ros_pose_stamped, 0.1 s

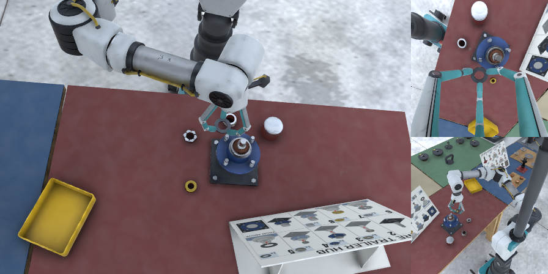R 472 79 184, 1 0 -100, 100 7 1, 35, tips 0 -25 198, 20 14 198, -19 12 198. Base. Camera 942 42 1116, -42 0 -91, -19 98 9
pose: {position: {x: 0.4725, y: 0.0789, z: 0.1836}, orientation: {x: 0.682, y: 0.731, z: 0.003, w: 0.001}}
gripper: {position: 0.0353}
thumb: {thumb_x: 0.0000, thumb_y: -0.0253, thumb_z: 0.1979}
index: {index_x: 0.0202, index_y: 0.0136, index_z: 0.1982}
middle: {middle_x: -0.0192, middle_y: 0.0119, middle_z: 0.1977}
base: {forward: 0.0000, left: 0.0000, turn_left: 0.000}

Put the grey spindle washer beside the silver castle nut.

pose: {position: {x: 0.4556, y: 0.0309, z: 0.1367}, orientation: {x: 0.682, y: 0.731, z: 0.000, w: 0.000}}
gripper: {position: 0.0204}
thumb: {thumb_x: 0.0000, thumb_y: 0.0077, thumb_z: 0.1864}
index: {index_x: -0.0158, index_y: -0.0164, index_z: 0.1782}
middle: {middle_x: 0.0160, middle_y: -0.0094, middle_z: 0.1810}
base: {forward: 0.0000, left: -0.0001, turn_left: 0.000}
